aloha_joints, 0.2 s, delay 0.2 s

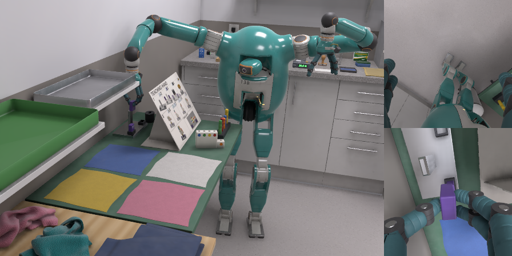R joints 108 101 -121 84 -69 67 101, 397 -590 169, 1 -1 -100, 27 96 -1, 12, tips 0 -14 144, 12 14 146, -12 15 146. L joints 79 88 -34 123 -66 109 0, 340 296 354, 0 0 -100, 50 -87 0, 126, tips 0 75 145, 12 -74 147, -12 -74 147. Torso joints 470. Base. Camera 2250 -128 776, -93 -8 -36, -10 99 3
[1.386, 1.537, -0.594, 2.139, -1.148, 1.906, 0.005, 1.00, 0.000, 0.075, 0.145, 0.012, -0.074, 0.147, -0.012, -0.074, 0.147, 1.889, 1.767, -2.106, 1.469, -1.201, 1.161, 1.766, 0.09, 0.000, -0.014, 0.144, 0.012, 0.014, 0.146, -0.012, 0.015, 0.146, 0.470, 0.000, 0.000, 0.000]

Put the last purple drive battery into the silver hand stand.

[1.386, 1.537, -0.594, 2.139, -1.148, 1.905, 0.005, 1.00, 0.000, 0.075, 0.145, 0.012, -0.074, 0.147, -0.012, -0.074, 0.147, 1.891, 1.798, -2.097, 1.515, -1.227, 1.162, 1.705, 0.00, 0.000, 0.012, 0.130, 0.012, -0.009, 0.135, -0.012, -0.007, 0.135, 0.470, 0.000, 0.000, 0.000]
